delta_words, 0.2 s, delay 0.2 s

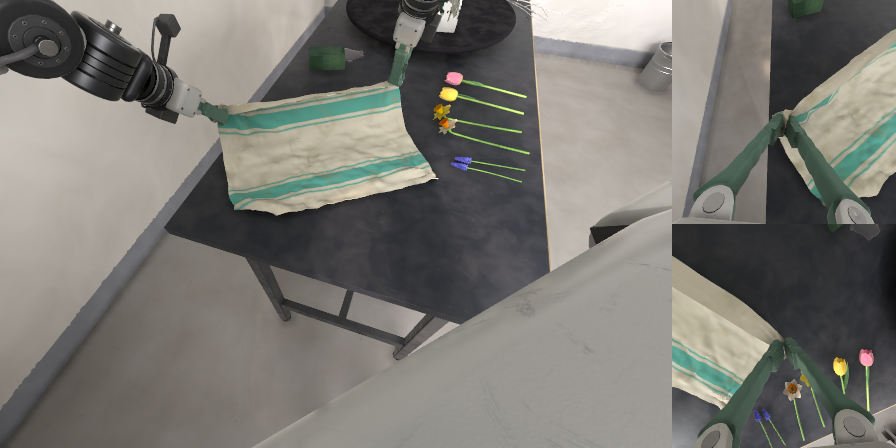R 141 387 658, -6 97 24, 43 -20 88, 2. L -244 386 519, 20 77 60, 89 10 -44, 2. Camera 505, 0 84 54, 100 0 0

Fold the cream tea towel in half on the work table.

R down 2 away 1 tipaway 0 close 2 L down 2 away 1 tipaway 0 close 2
